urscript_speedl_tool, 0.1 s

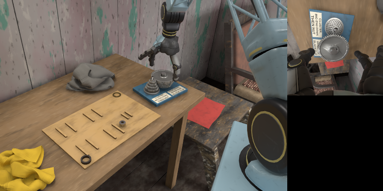R 119 610 1102, -5 100 8, -69 -9 72, 128, tips 0 -78 176, 30 124 157, 0 74 178, -30 120 161. Camera 1483, 3 57 82, 100 -5 0

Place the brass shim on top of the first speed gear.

speedl(in_tool([0.044, 0.036, -0.087, -0.54, -0.19, -0.39]), a=5)
rq_move(63)
set_thumb([0.000, 0.018, 0.003])
set_index([0.000, 0.000, 0.000])
set_middle([0.000, -0.034, 0.002])
set_ring([0.000, 0.000, 0.000])
